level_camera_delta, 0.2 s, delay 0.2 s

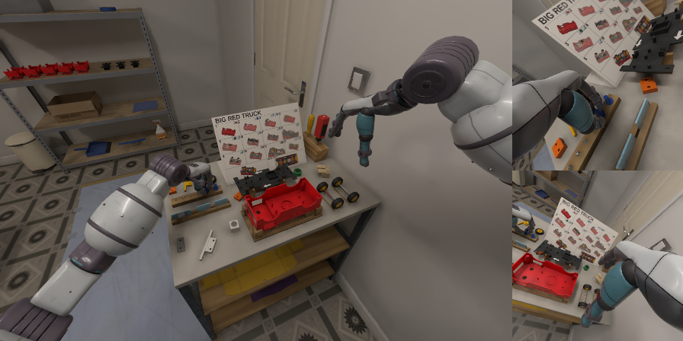R 257 323 482, 0 100 0, -27 0 96, 119, tips 21 -14 152, 30 130 154, 6 130 154. L -213 617 599, 1 100 9, -23 9 -97, 13, tips 22 -40 153, 34 -74 155, 9 -73 155. Base. Camera 663, 0 66 76, 100 0 0

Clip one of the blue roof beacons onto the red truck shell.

R500500500t500500500i500500500m500500500 L500500500500500500487t499494500i500508499m500507499 B500500500
